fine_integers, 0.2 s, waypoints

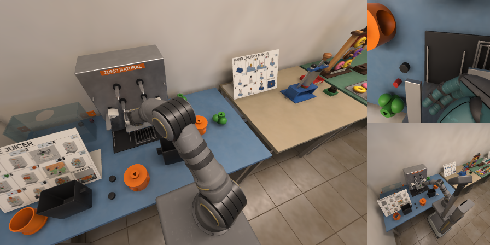R 596 45 215, 73 -68 -2, 3 6 -100, 44, tips 13 11 105, 18 68 106, 3 68 106. Base. Camera 12 132 784, 60 -23 -77, -36 -93 0
59641,4463,21468,-7033,17628,-16747,4412,1278,1135,10483,1819,6808,10604,342,6806,10584,0,0,0

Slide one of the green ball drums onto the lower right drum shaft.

56921,4389,22567,-5138,18703,-16515,5756,1284,360,10472,1816,7433,10591,344,7425,10576,-2,-1,0
